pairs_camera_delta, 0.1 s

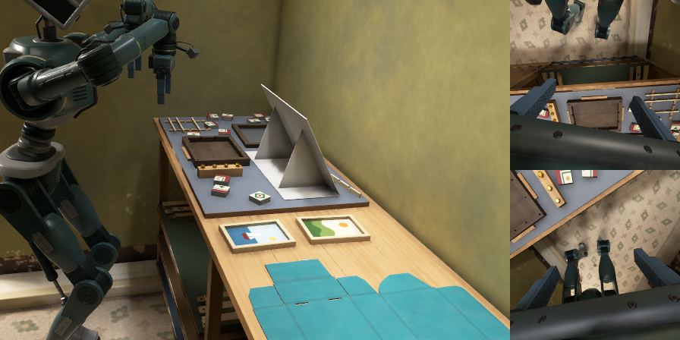R -268 -223 1558, -8 92 38, 1 39 -92, 110. L -404 -334 1775, -8 92 38, -1 -38 92, 110. Base. Camera 1590, 8 -92 -38

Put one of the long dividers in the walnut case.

R: position x=+0 y=+0 z=+0 | L: position x=+0 y=+0 z=+0 | base forward=+8 left=+16 turn_left=-5.6
